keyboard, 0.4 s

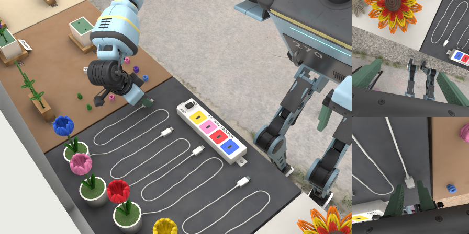R -159 912 801, 37 88 29, -59 -1 80, 27. L 280 618 419, 0 100 0, -72 0 69, 110. Base. Camera 1718, -5 78 62, 100 7 0

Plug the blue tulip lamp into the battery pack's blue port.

R> f9
